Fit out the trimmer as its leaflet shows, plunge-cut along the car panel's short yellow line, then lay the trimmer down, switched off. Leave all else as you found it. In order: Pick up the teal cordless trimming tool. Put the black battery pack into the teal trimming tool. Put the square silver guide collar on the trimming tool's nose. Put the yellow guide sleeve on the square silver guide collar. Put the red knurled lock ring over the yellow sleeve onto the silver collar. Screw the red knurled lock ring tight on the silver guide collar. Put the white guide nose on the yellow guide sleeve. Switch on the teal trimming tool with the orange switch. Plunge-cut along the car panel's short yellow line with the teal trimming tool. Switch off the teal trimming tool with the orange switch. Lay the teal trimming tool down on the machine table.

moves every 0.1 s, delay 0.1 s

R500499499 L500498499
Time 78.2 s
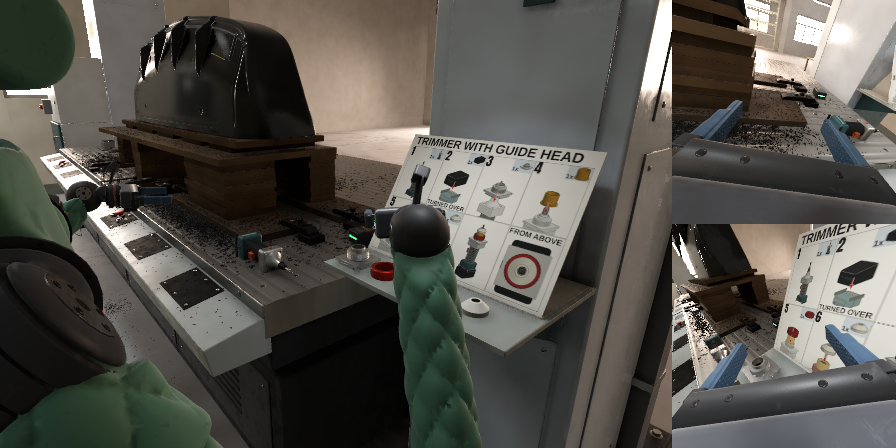C517 R528552453502514599600494499110e527644322 L370570563588509546546501411110e268642454

B500503500
B499510500
B498519500
B496529500
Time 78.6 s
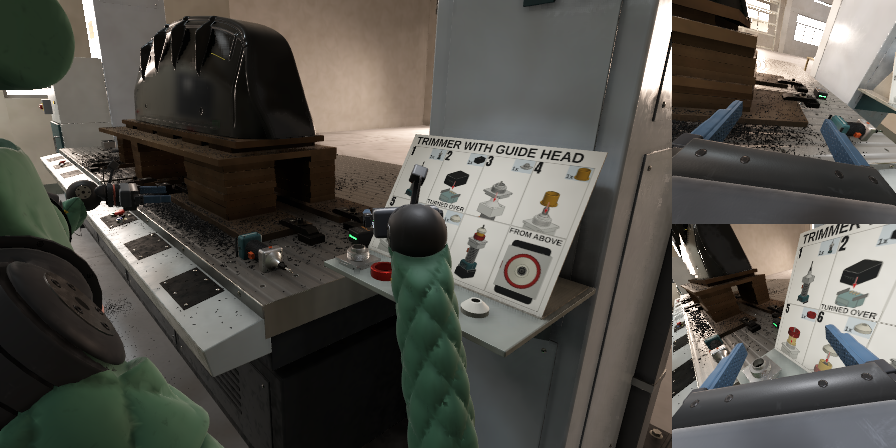C517 R527553455502514599600494499110e526644323 L368570565588509546546502411110e267642456

R498498500 L498500500 B495538500
B495545500
B494552500
B494557500
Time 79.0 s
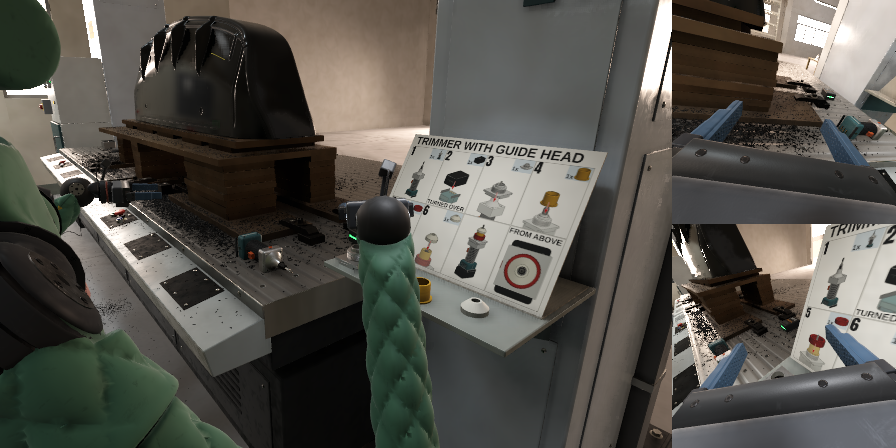C517 R515552467502514599600494499110e515644335 L356570578588509546546501411110e256642467

B493559500
B493560500
B494558500
B494556500
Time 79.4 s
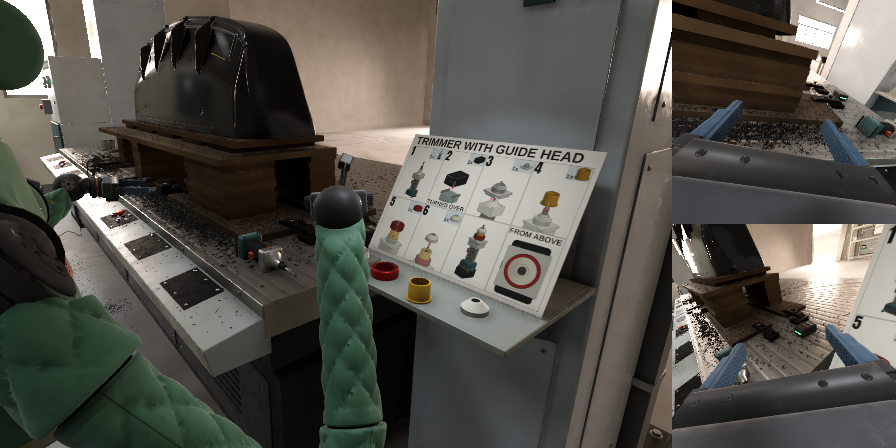C517 R495552488502514599600494499110e493644357 L336570599588509546546501411110e234642490

B494550500
B495545500
B496537500
B496529501
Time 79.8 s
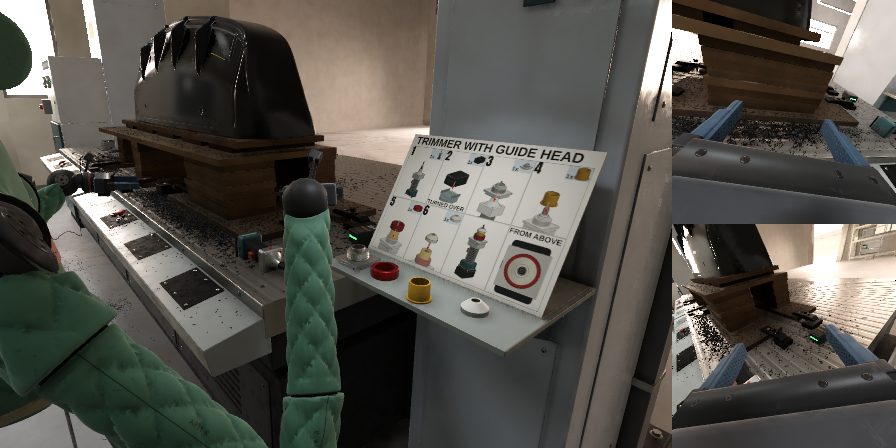C517 R482552502502514599600493499110e482644368 L324570612588509546546501411110e224642502

B497519501
B499509500
hold
hold
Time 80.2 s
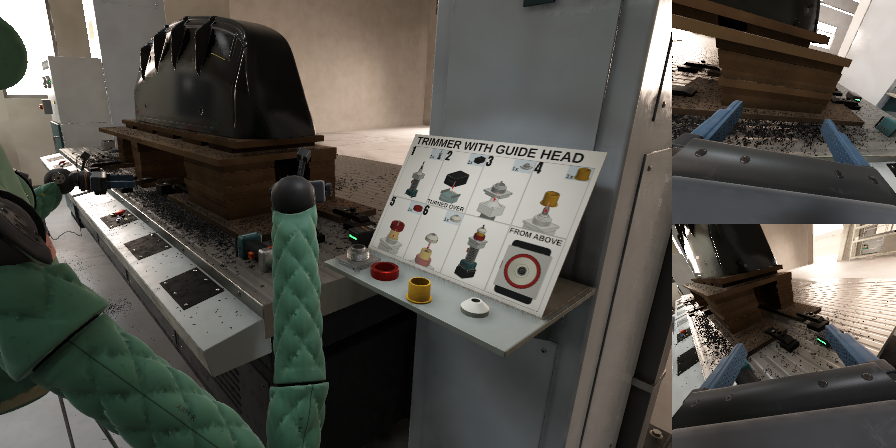C517 R478552506502514599600494499110e476644375 L319570617588509546546501411110e217642508

hold
hold
R499498499 L499498499
R500496498 L500495498
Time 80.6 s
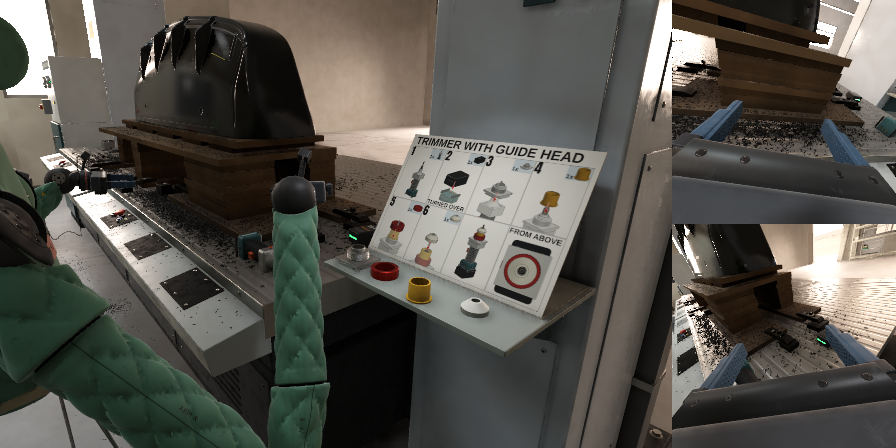C517 R478552507502514599600494499110e476644375 L319570617588509546546501411110e217642508

R500492498e500493501 L500491498e500492502
R500488499e499488501 L500487499e500487501
R500484499e498484500 L500483499e501483500
R500481499e499482501 L500481499e501481501
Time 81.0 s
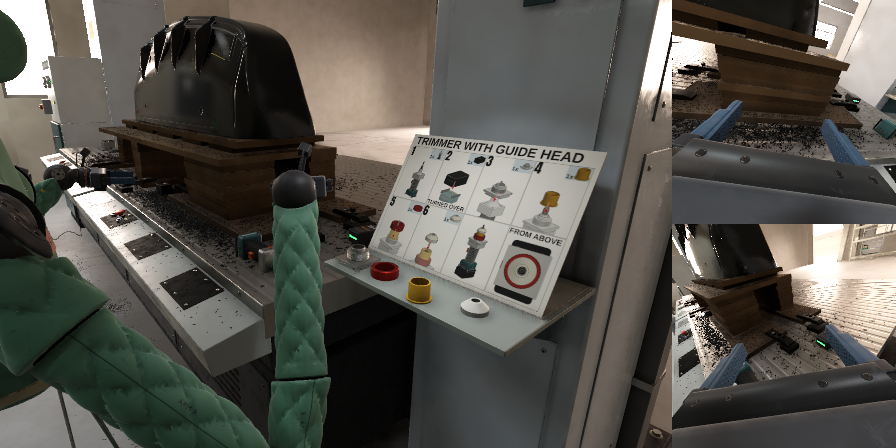C517 R478549506502514599600494499110e477641375 L319566617588509546546501411110e217639508

R500477498e500479502 L500477499e500479502
R500473498e502477503 L499473499e499477504
R499472499e503475504 L499471498e499476506
R499475499e502477503 L500474498e500477504
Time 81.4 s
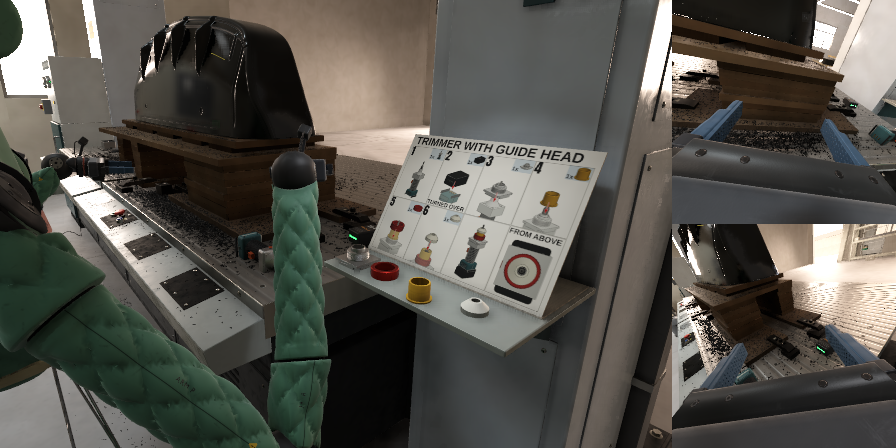C517 R478539506502514599600494499110e477632375 L319556617588509546546501411110e217630508

R500478498e500479501 L500477499e500478502
R500479498e499480500 L500479499e500479501
R500478499e499480501 L500478498e500479501
R500477499e500479502 L500476498e500478502
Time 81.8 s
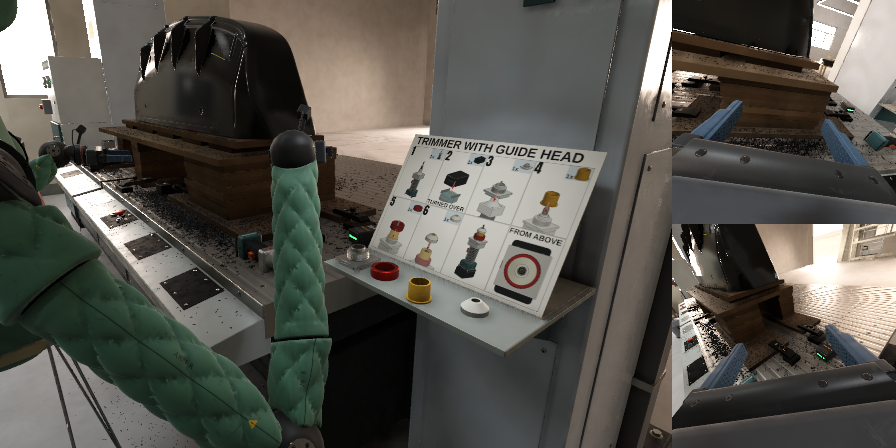C517 R478529506502514599600494499110e477623376 L319547617588509546546501411110e217621509

R500477498e500479502 L499476499e500478503
R499479498e500480501 L499478499e501479502
R499479499e499480500 L500479499e501480501
R500477499e500479501 L500477498e500478502
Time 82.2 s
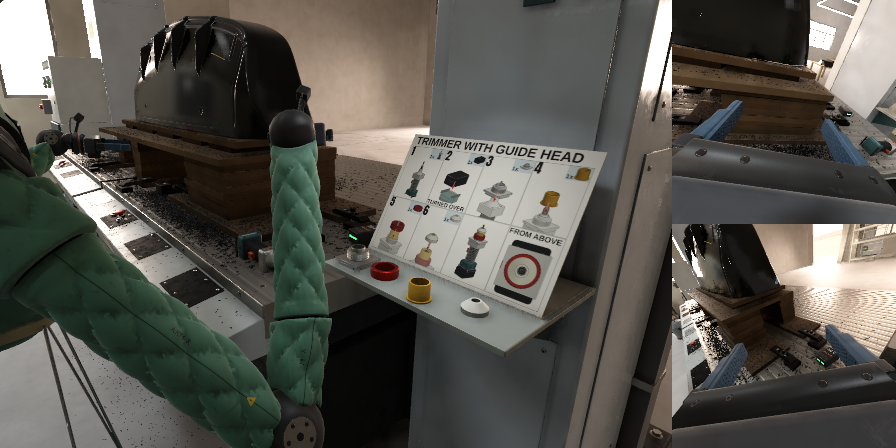C517 R478520506502514599600494499110e477613376 L319538617588509546546501411110e217612509

R500479498e500480501 L500478498e500479502
R500478498e500480501 L500478498e500479502
R500478498e500480502 L500478499e500479503
R500477498e500479502 L499477499e500478503
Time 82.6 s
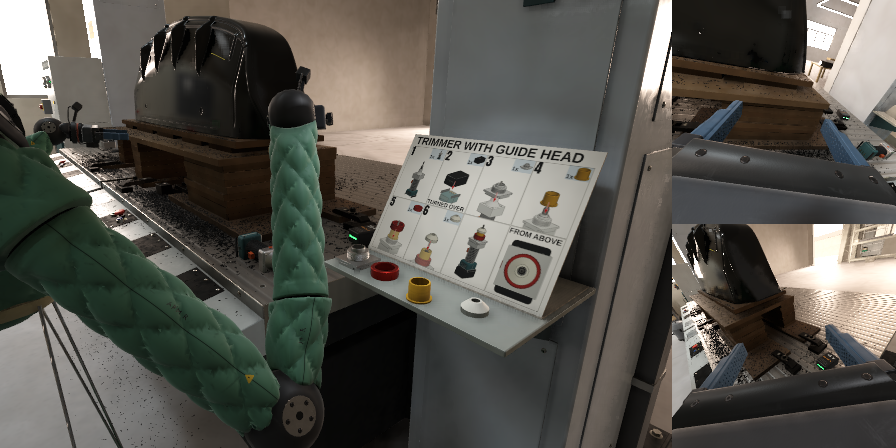C517 R478511506502514599600494499110e477605376 L319529617588509546546501411110e217603509

R499479499e499480501 L499478499e501479502
R499478499e499479501 L500477498e501479502
R500477498e500478502 L500476498e500478503
R500479498e500480501 L500478498e500479502
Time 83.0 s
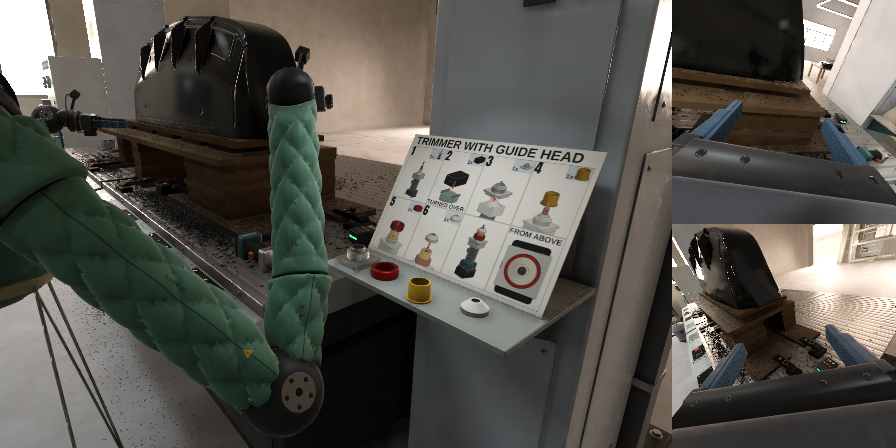C517 R478501506502514599600494499110e478593376 L319518617588509546546501411110e217592509

R500479498e500480502 L500478498e500479502
R500478498e500479502 L500477499e500479502
R500477498e500479502 L499478499e500478502
R499479498e499480501 L499479498e501479501
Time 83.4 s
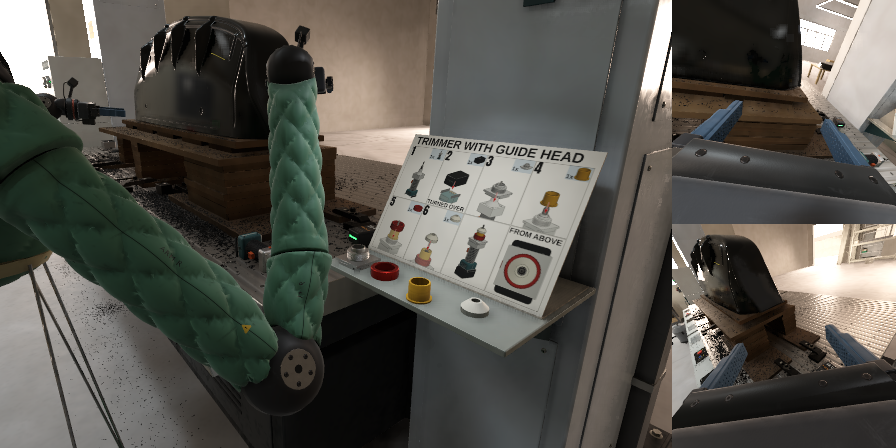C517 R478493506502514599600494499110e478586376 L319511617588509546546501411110e217585509

R499478498e499479501 L500477498e501479502
R500477499e500479502 L500476498e500478503
R500478499e500479502 L500478499e500478502
R500478498e499479501 L499478499e500478502
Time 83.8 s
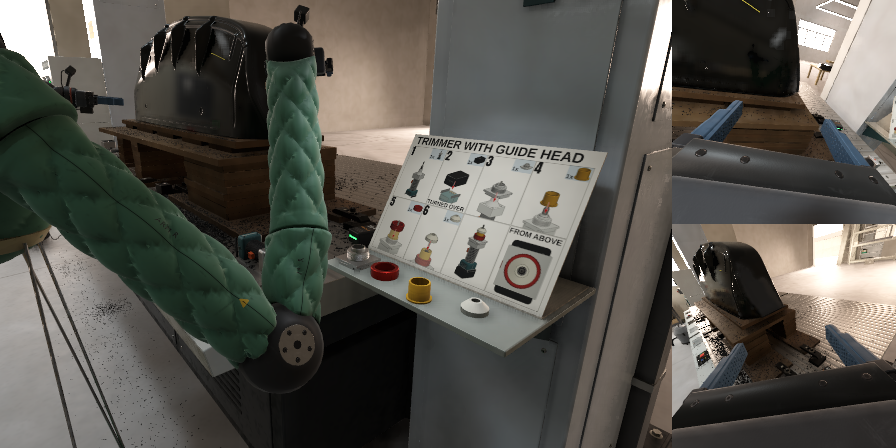C517 R478484506502514599600494499110e477578376 L319502617588509546546501411110e217576509

R500478498e499479501 L499478498e501478502
R500480498e498481500 L500479498e501479501
R499484498e497482499 L500483498e501481499
R499488498e498487499 L500487498e501486500
